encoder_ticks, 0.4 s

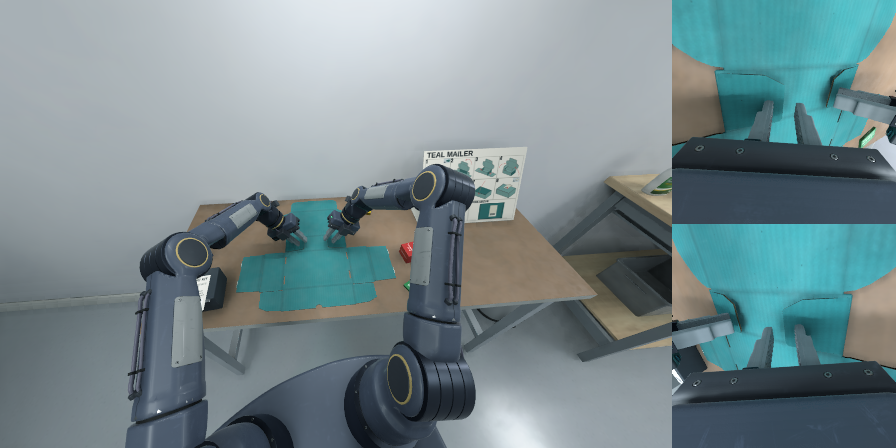R joints 16 49 6 80 10 46 -6, 577 -197 32, 13 51 -85, -21 -82 -53, 26. L joints -10 76 14 46 0 64 2, 605 -88 32, -14 -51 -85, -21 -82 53, 26. Torso joints 545. Base. Head -20 46. Camera 50 -29 699, 65 -24 -73, -34 -94 0
2232,2605,2118,2962,2167,2572,1976,26,1929,2907,2202,2569,2043,2778,2065,26,545,0,0,2048,1820,2576

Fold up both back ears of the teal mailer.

2163,2543,2078,2955,2132,2631,2055,40,1882,2856,2177,2559,2024,2829,2118,40,545,0,0,2048,1820,2576
